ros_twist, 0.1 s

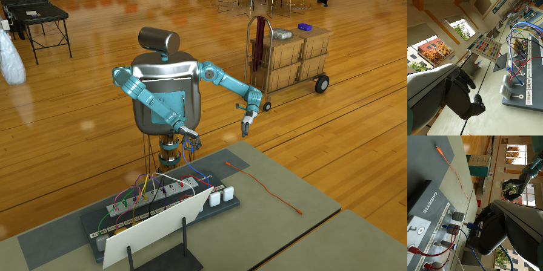R 429 95 209, 78 -6 -62, 14 99 8, 1, tips 17 34 106, 19 56 107, 6 45 62. L 472 351 293, 34 -16 -93, -84 39 -38, 9, tips 18 -30 106, 18 -64 108, 7 -44 74. Base. Camera 1916 -101 1244, -84 14 -53, 17 99 0

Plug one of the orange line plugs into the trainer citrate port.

right_twist: {linear: {x: 0.033, y: -0.039, z: -0.157}, angular: {x: -0.27, y: -0.18, z: -0.13}}
right_gripper: {position: 0.000}
right_thumb: {thumb_x: 0.002, thumb_y: -0.021, thumb_z: 0.010}
right_index: {index_x: 0.000, index_y: 0.011, index_z: 0.011}
right_middle: {middle_x: 0.000, middle_y: 0.000, middle_z: 0.000}
left_twist: {linear: {x: 0.000, y: 0.000, z: 0.000}, angular: {x: 0.00, y: 0.00, z: 0.00}}
left_gripper: {position: 0.009}
left_thumb: {thumb_x: 0.000, thumb_y: 0.000, thumb_z: 0.000}
left_index: {index_x: 0.000, index_y: 0.000, index_z: 0.000}
left_middle: {middle_x: 0.000, middle_y: 0.000, middle_z: 0.000}
cmd_vel: {linear: {x: 0.000, y: 0.000}, angular: {z: 0.00}}
